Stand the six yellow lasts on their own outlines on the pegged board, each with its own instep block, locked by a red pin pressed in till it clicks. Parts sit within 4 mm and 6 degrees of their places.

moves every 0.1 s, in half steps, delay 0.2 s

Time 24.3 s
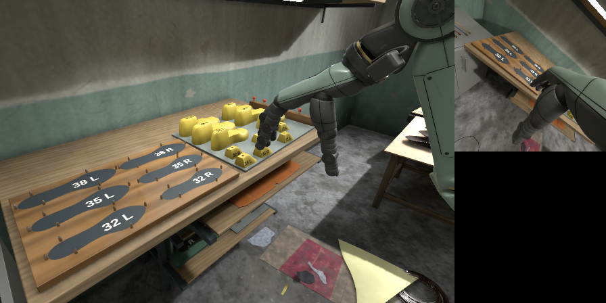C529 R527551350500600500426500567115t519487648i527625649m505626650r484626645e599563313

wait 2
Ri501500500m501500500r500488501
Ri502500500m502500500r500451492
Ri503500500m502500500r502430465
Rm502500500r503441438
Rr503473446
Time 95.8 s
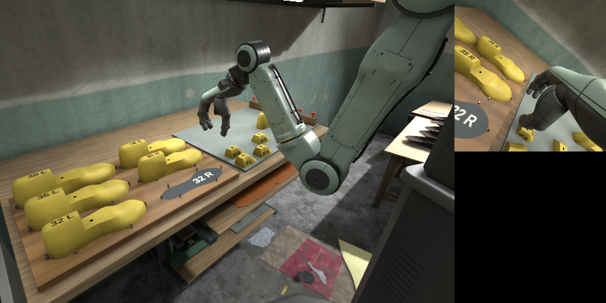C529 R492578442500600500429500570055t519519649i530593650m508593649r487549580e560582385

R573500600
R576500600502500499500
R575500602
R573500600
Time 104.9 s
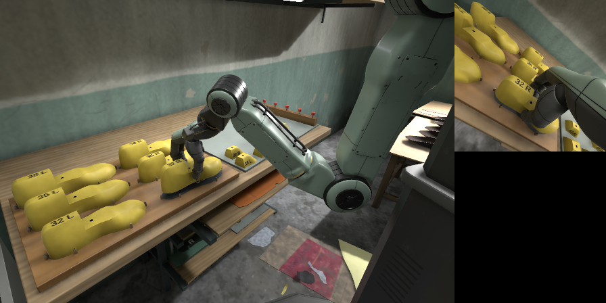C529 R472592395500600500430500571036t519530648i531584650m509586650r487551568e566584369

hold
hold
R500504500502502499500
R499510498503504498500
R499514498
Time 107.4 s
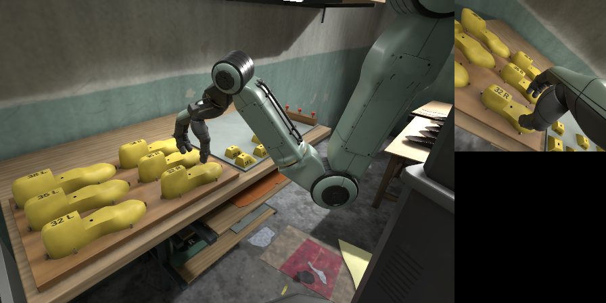C529 R478578405501600501430500572057t520518648i531594650m508594650r487548578e559583372

R564500582499498498500
R567500575
R570500570502498499500
R575500566502498499500
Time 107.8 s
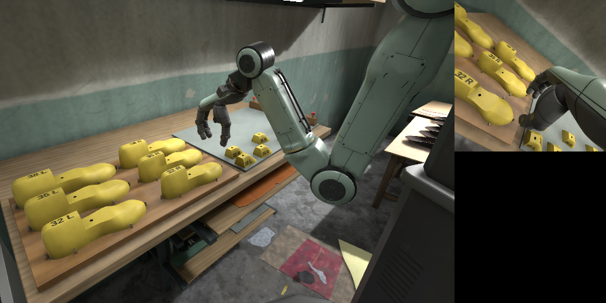C529 R492578423501600499429502570055t520519648i531594650m508593650r487548579e564584376

R578502561
R580504554499498498500
R581508548
R583516547500498497500
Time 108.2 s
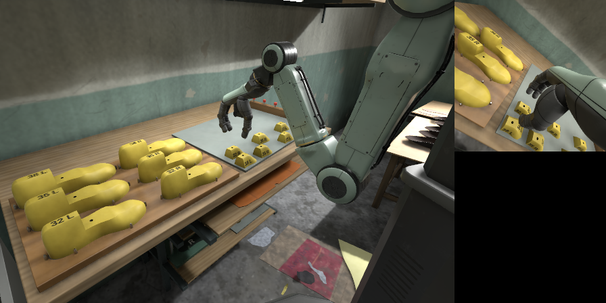C529 R509578437501600499428502569055t520519648i531594650m508593650r487548579e570584377

R578526541
R567540534
R550544524
R527540512
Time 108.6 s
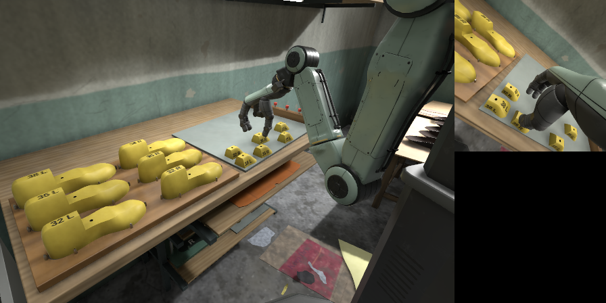C529 R526584446502600498427502568055t520519648i531594650m508593650r487548579e575585373

R511528504
R503516500500498500500
R500508500500498500500
hold
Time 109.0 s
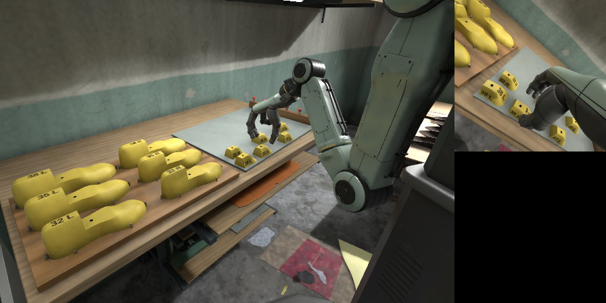C529 R530590448502600498426503568055t520519648i531594650m508593650r487548579e577585368

hold
hold
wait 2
R500516500
R500532500500502500500
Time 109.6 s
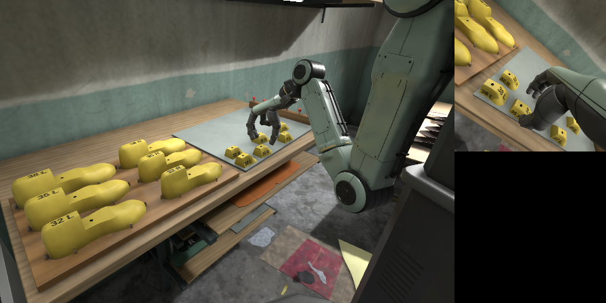C529 R530590448502600498426503568055t520519648i531594650m508593650r487548579e577585368

R500540500
R499542498
R500536500
R500524500
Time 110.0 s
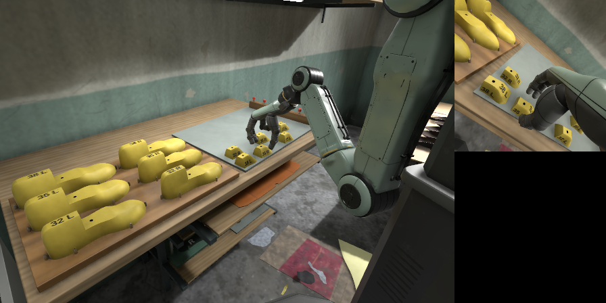C529 R530597448502600498427503568055t520519648i531594650m508593650r487548579e579585363

R502512499
hold
R500500500
hold
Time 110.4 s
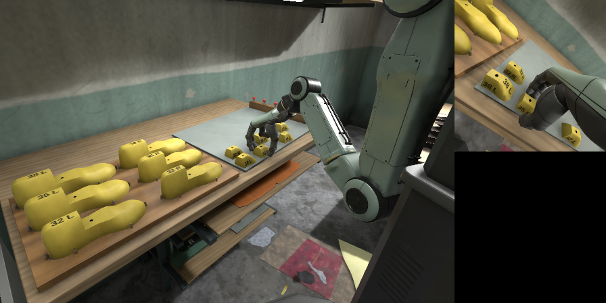C529 R530602447502600498427503568055t520519648i531594650m508593650r487548579e579585360

Rt499501500i500498500m500498500
Rt499505500i500495500m500495500
Ri500495500m500495500
Rt500504500i500495500m500495500
Rt500503500i500495500m500495500
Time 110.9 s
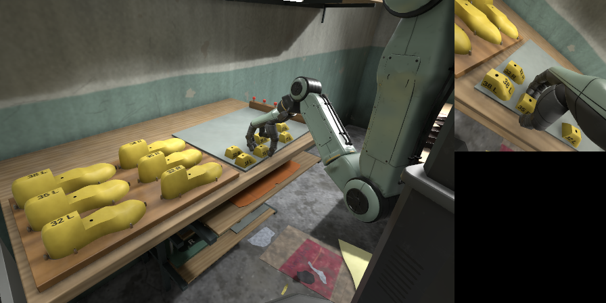C529 R530602448502600498427503568049t519522648i531590650m508590650r487548579e579585360

Rt500503500i500495500m500495500
Rt500504500i500495500m500495500
Rt500504500i500495500m500495500
Rt500499500i500495500m500500499
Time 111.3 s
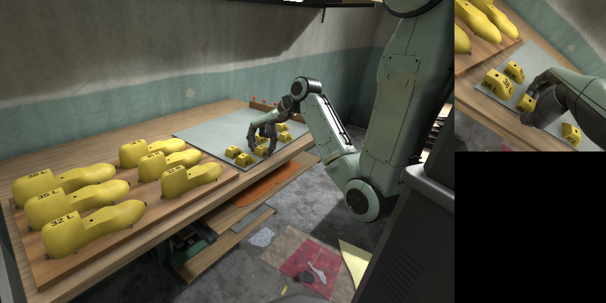C529 R530602448502600498427503568039t519526649i531584650m508584650r487548579e579585360

Ri500495500m500500499
Rt500506499i499498499m500496499
Rt502518497i499495498m500491498r500501497
Rt503527493i499491497m500488496r500500496
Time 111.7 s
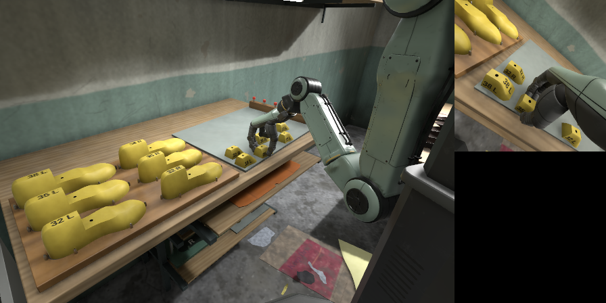C529 R530602448502600498427503568038t519525649i531579650m508583650r487548579e579585360

Rt502527493i499489497m500488496
R500498500i499488497m499487495r500500497
R500482500r500500497
R500458500r500500497
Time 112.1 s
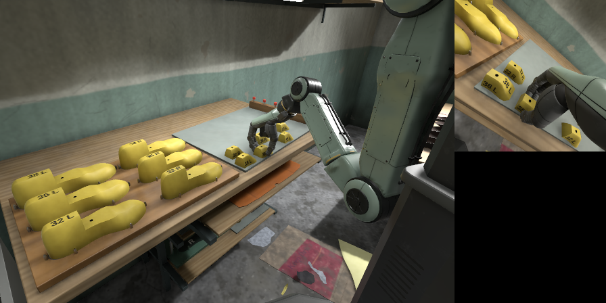C529 R530602447502600498427503568033t520528648i531579650m508582650r487548576e579585360

R498432501i498489497r500501497
R494414499r500501497
R475410491
R452420481r500501497
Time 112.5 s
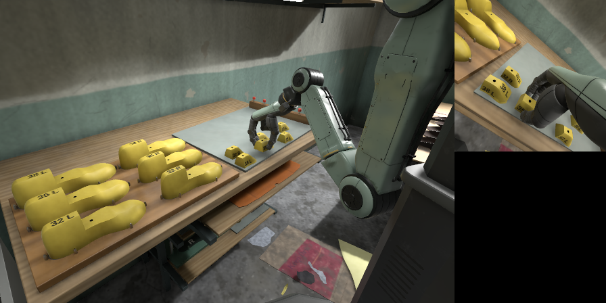C529 R530591447502600499427502568033t519528648i531579650m508582650r487549572e576585369

R429446472499502498500
R414472466
R409488462r500501499
R409496462498500501500
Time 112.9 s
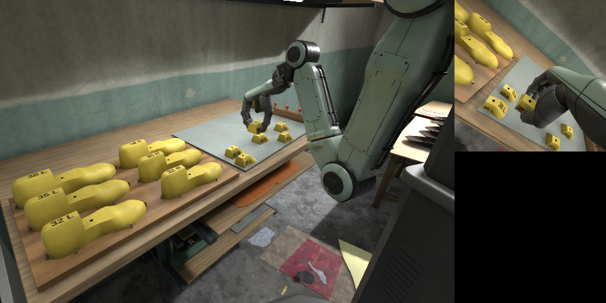C529 R518576443503600499428503569033t519528648i530579650m508582650r487550568e569584380

R406498462498502501500
R403500461
R403500461
R403500461500502503500
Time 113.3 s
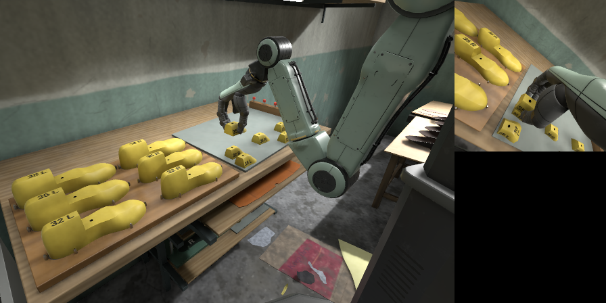C529 R497575434503600498429504570033t519528648i530579650m508582650r487551568e560583382

R403500461
R403500461
R403500461
R406504462501502502500
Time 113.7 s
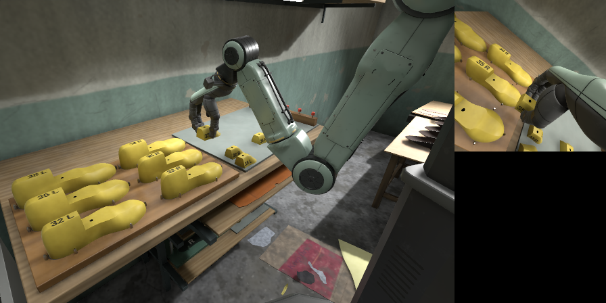C529 R476576426503600498429504571033t519528648i530579650m508582650r487551568e549580382

R421522468
R444540478
R473546488
R493540498
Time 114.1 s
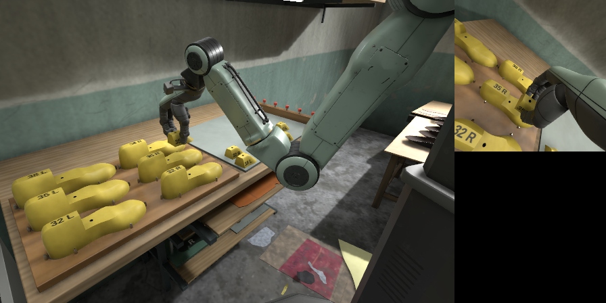C529 R457579418503600498430504572033t519528648i530579650m508582650r487551568e541578380

R501526502
R501512502
R501506502
hold
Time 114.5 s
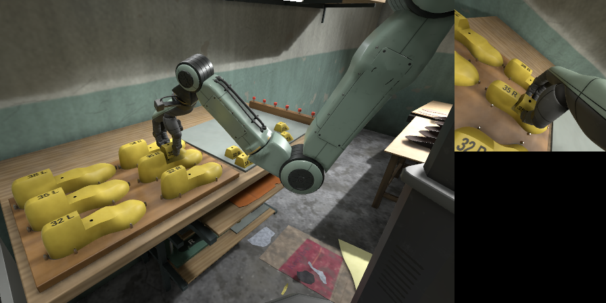C529 R455586417503600498430503571033t519528648i530579650m508582650r487551568e543579379

hold
hold
hold
R498506497502500499500
R495512494504502499500
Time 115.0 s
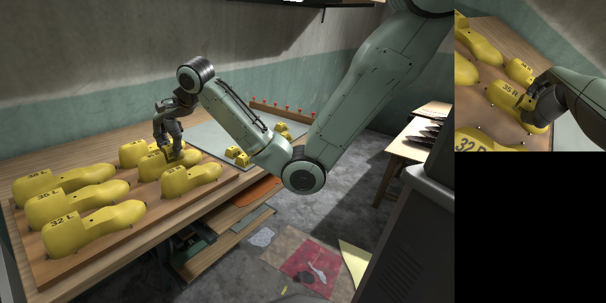C529 R455587417502600498430503571033t519528648i530579650m508582650r487551568e544579379

R496514495
R498512497
R499506498
R500502500
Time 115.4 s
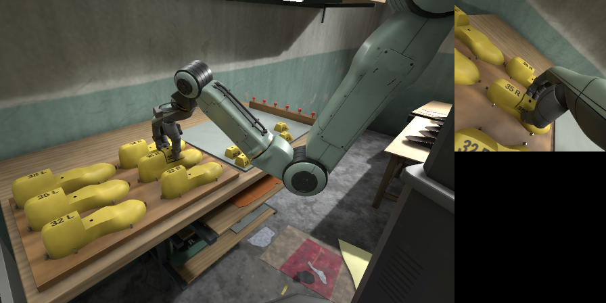C529 R454589417503600500431502572033t519528648i530579650m508582650r487551568e545579377

R500500500
hold
Rt501519496i499492498m500489497
Rt500507499i500497499m500496499
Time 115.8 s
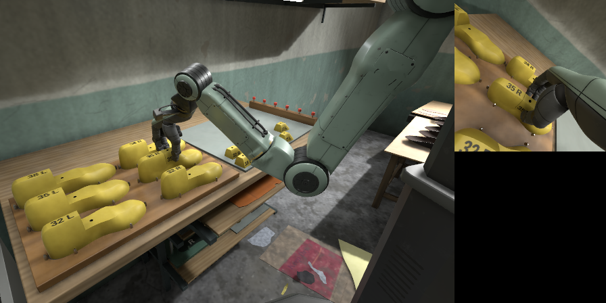C529 R454590416503600500431502572033t519528648i530579650m508582650r487551568e545580377

R500498500t500499500i500501500m500501500
hold
Ri500501500m500501500
Rt500500499i500501500m500501500
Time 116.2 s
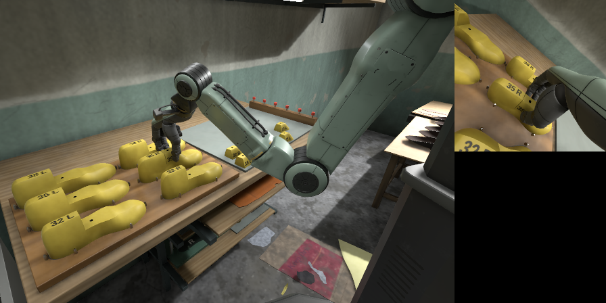C529 R454590416503600500431502572037t519526649i530581650m508583650r487551568e545579377

R500496500t500498500i500503500m500503500
R500480500t500493500i500508500m500507500r500499503
R504462502t500491500i500511500m500509500r500498507
R521450517t500493500i500510500m500508500r500497508
R543448532499498498500t500497500r500498507
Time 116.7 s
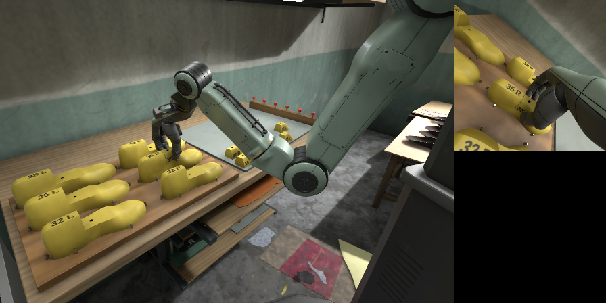C529 R454587416503600500431502572046t519522648i530587650m508588650r487551569e543579378

R566464548r500499505
R580486559
R585498563499498498500r500500502
R585500563
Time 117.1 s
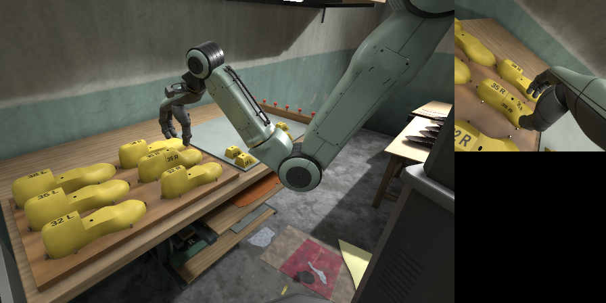C529 R465578424503600500430502571058t519517648i530594650m508594650r487548578e546579382

R585500563500498500500
R582500563
R585500563
R585500563499500498500
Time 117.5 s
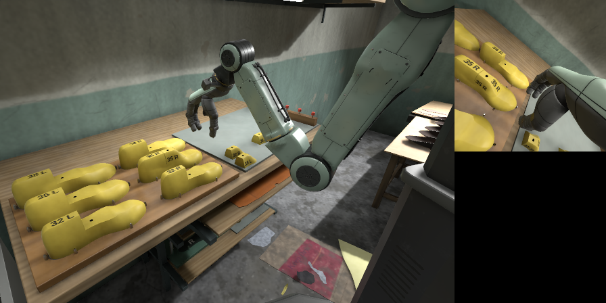C529 R483578438502600499429502570058t519517648i530594650m508595650r487548579e556581385

R585500563499498498500
R585502563
R582504563500498500500
R582506563
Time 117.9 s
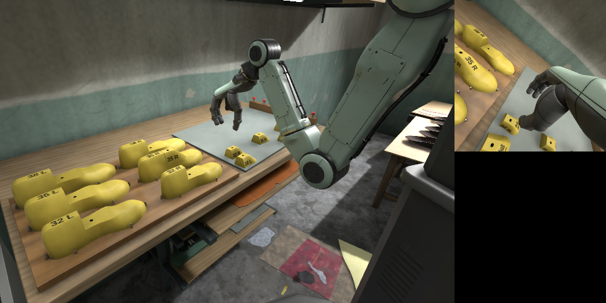C529 R502578452502600498428503569058t519517648i530594650m508595650r487548579e562582389

R585512563
R581520561499500498500
R568534551499498498500
R554544539
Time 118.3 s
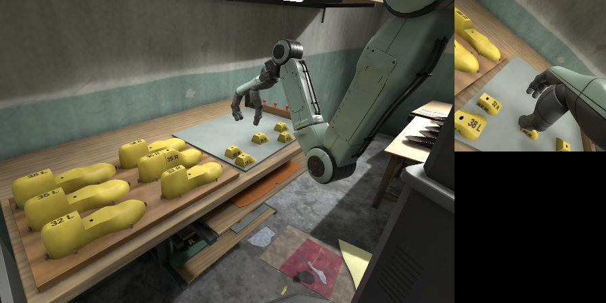C529 R521580466501600498427502568058t519517648i530594650m508595650r487548579e568581393

R531542524
R515534509
R504522502
R501510502
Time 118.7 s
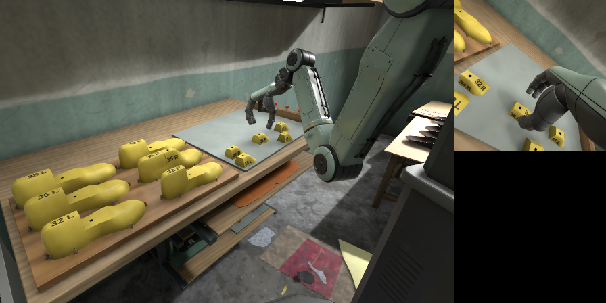C529 R531588473502600497426503568058t519517648i530594650m508595650r487548579e571582391

R500504500
hold
hold
hold
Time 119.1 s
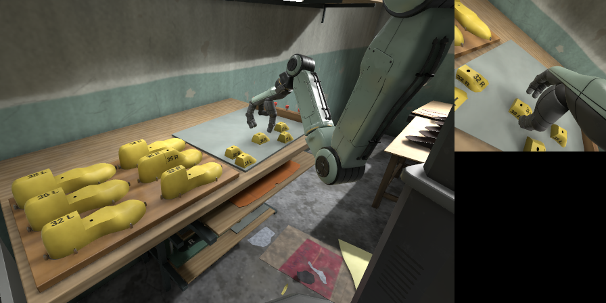C529 R531591474502600497426503568058t519517648i530594650m508595650r487548579e571582390

hold
R500514500
R499530498
R499540498
R500542500503502500500
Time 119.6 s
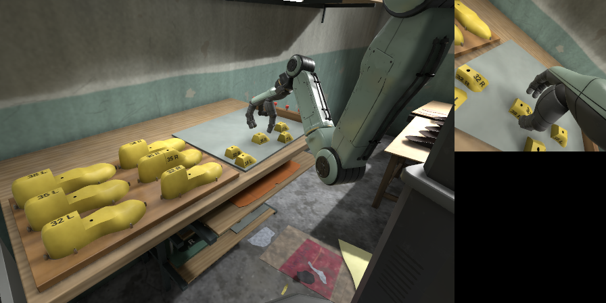C529 R531593474502600498426503568058t519517648i530594650m508595650r487548579e572583388

R500534500
R500524500
R500512500
hold
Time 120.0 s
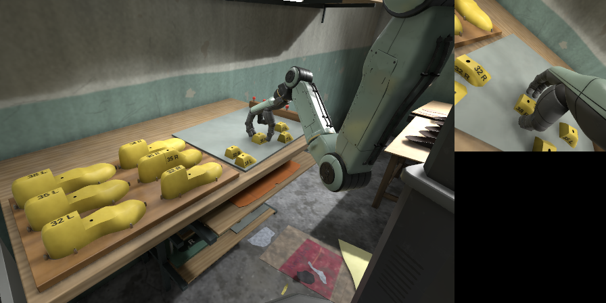C529 R531601474502600498427503568058t519517648i530594650m508595650r487548579e573584384

hold
Rt500502500i500499500m500498500
Rt500505500i500495500m500495500
Rm500495500
Rt500505500i500495500m500495500
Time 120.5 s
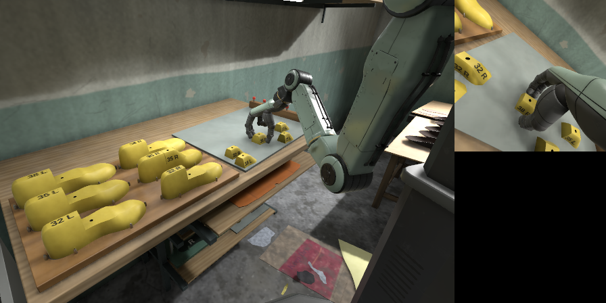C529 R531602474502600499427502568055t519519648i530593650m508592650r487548579e573584383

Rt500504500i500495500m500495500
Rt500504500i500495500m500495500
Rt500503500i500495500m500494500
Rt500504500i500495500m500494500
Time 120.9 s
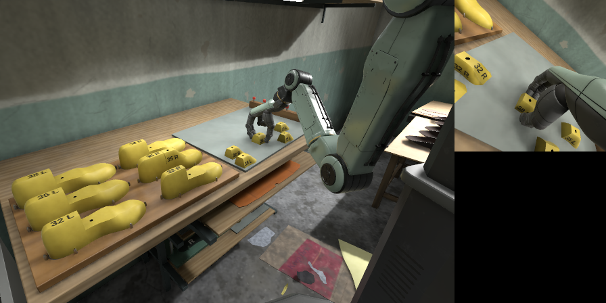C529 R531602474502600499427502568042t519524649i530586650m508586650r487548579e573584383

Rt500499500i500495500m500500499
Ri500495500m500501499
Rt500502500i501500500m500498499
Rt501513498i500497499m500493499r500501499
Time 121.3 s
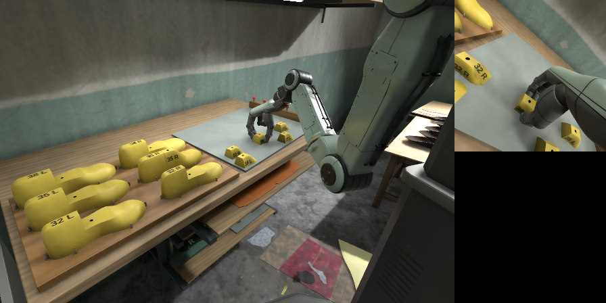C529 R531602474502600499427502568040t519524649i531581650m508584650r487548579e573584383

Rt502522495i499493497m500489497r500500496
Rt502527493i498489497m500487496
R500498500r500500496
R500482500i499488497m499486495r500500497
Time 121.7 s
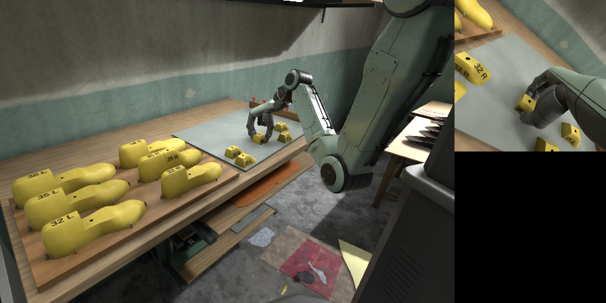C529 R531602474502600499427502568035t520527648i531580649m508583650r487548576e573584383

R500460500r500500497
R498434501r500501497
R494414499r500501497
R475410491
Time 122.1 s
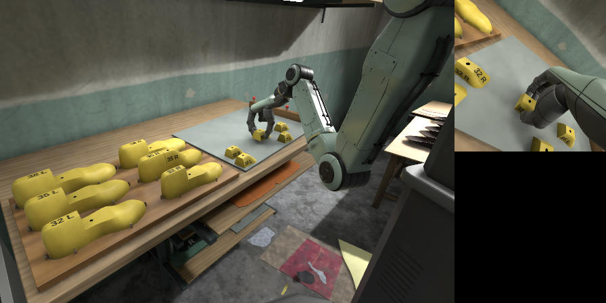C529 R531593474502600499427502568035t520527648i531580650m508582650r487549572e572583388

R454418483i498489497r500501497
R431444473
R412472465
R405490463r500502499
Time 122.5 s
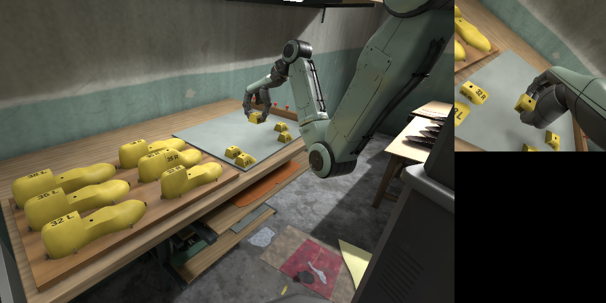C529 R522577470502600499427502569035t520527648i530580650m508582650r487550569e566580397

R403498461498502501500
R405500463
R405498463
R403498461
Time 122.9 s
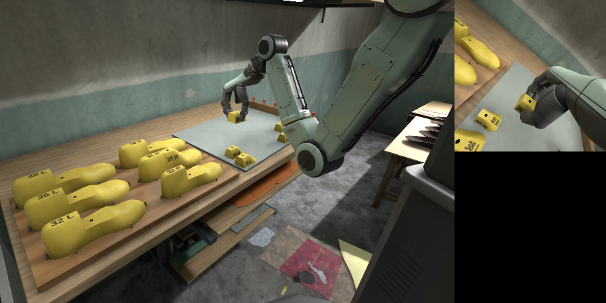C529 R500576462502600498428503569035t520527648i530580650m508582650r487552568e558579396

R403500461500502500500
R405500463
R405498463
R405498463
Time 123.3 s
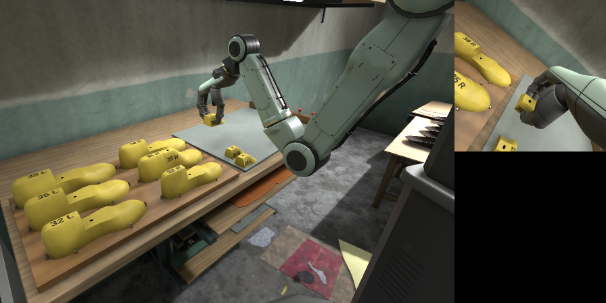C529 R479576453503600498429504570035t520527648i530580650m508582650r487552568e548577395

R406500462500502503500
R406500462
R405500463
R405500463501500502500
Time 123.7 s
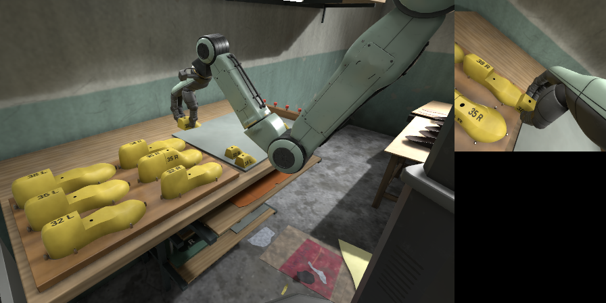C529 R458576445503600498429504571035t520527648i530580650m508582650r487552568e536573393

R409506465501502502500
R428526473
R452542481
R480544490
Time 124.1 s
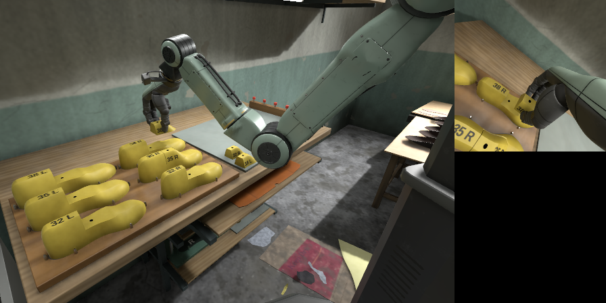C529 R438578438503600498430503571035t520527648i530580650m508582650r487552568e526569391

R496536498
R504524502
R502512503
hold
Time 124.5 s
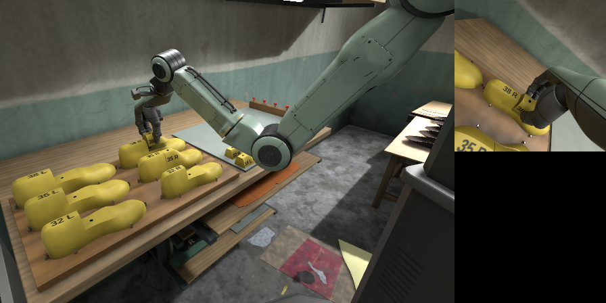C529 R436586436502600498430503571035t520527648i530580650m508582650r487552568e528570389

R500500500
hold
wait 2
R499502498503498500500
R496506495507496499500
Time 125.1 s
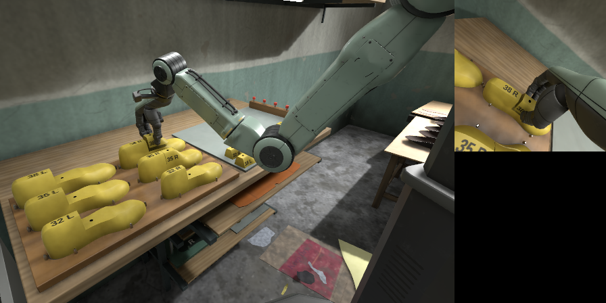C529 R436587436502600498430503571035t520527648i530580650m508582650r487552568e528570389

R498510494
R499514496504498499500
R499510498
hold
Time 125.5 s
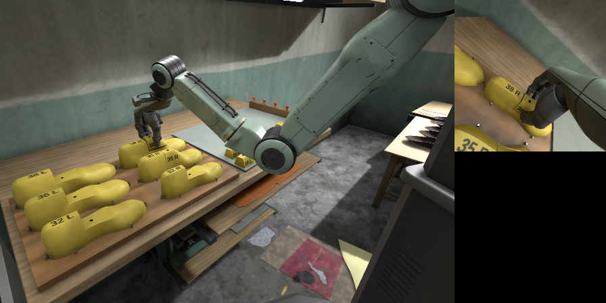C529 R435589436503600502429500570035t520527648i530580650m508582650r487552568e529571388

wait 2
Rt500513498i500494499m500493498
R500498500t500501500i500499500m500499500
Rt500499500i500501500m500501500
R500498500
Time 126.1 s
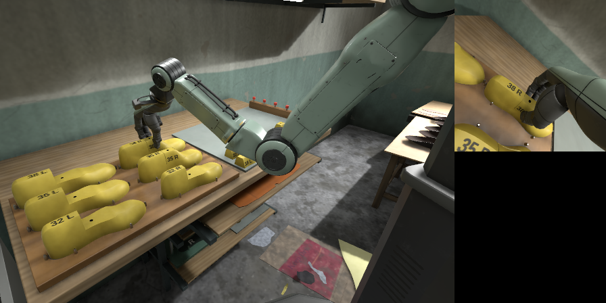C529 R435589436502600503428500570036t520526649i531580650m508582650r487552568e529571387

Rt500500499i500501500m500501500
R500496500t500499500i500501500m500501500
R500480500t500495500i500505500m500505500r500500501
R506462501t500494500i500509500m500508500r500498505
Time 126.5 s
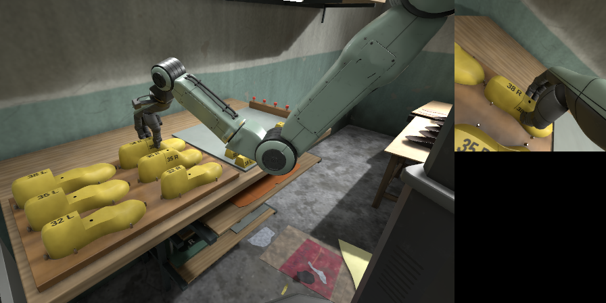C529 R435589436502600503428500570039t520525648i531582650m508584650r487552568e529571388

R525452509t500496500i500508500r500497508
R549452517t500499500r500497508
R575468525i500502500r500499506
R593488531499500498500r500500504
